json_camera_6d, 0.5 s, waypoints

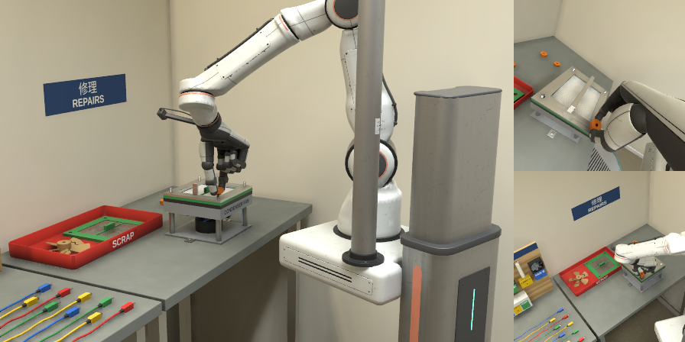R -103 40 1795, 0 97 23, 45 -20 87, 10, tips 22 44 177, 23 87 178, 9 64 89, -14 61 79, -31 59 72. Base. Camera 605, 0 -97 -23
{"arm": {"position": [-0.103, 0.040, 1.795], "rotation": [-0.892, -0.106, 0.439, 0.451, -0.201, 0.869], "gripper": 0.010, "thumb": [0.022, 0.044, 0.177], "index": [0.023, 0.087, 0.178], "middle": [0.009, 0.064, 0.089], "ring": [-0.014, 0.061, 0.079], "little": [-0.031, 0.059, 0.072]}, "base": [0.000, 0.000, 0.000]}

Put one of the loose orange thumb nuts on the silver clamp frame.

{"arm": {"position": [-0.104, 0.049, 1.796], "rotation": [-0.893, -0.105, 0.438, 0.450, -0.202, 0.870], "gripper": 0.010, "thumb": [0.022, 0.043, 0.177], "index": [0.022, 0.088, 0.178], "middle": [0.009, 0.064, 0.089], "ring": [-0.015, 0.060, 0.080], "little": [-0.030, 0.059, 0.073]}, "base": [0.000, 0.000, 0.000]}
